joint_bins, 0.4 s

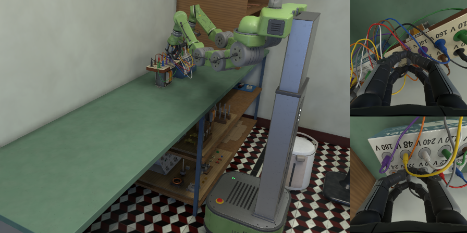R joints 23 55 29 38 137 132 25, 695 -436 187, 31 -2 -95, 8 100 0, 0, tips 18 -1 146, 18 7 148, -18 4 146, -18 -6 146. L joints -33 64 6 57 125 140 39, 640 -159 186, 27 -15 -95, 49 87 0, 0, tips 18 1 146, 18 -7 149, -18 -5 146, -18 5 146. Torso joints 585. Base. Camera -290 1592 742, 41 -80 -44, -88 -47 3

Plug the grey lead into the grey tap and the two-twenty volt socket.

128 127 124 129 132 122 131 0 128 128 128 128 128 128 128 128 128 128 128 128 129 126 125 129 135 121 133 0 128 128 128 128 128 128 128 128 128 128 128 128 127 128 128 128
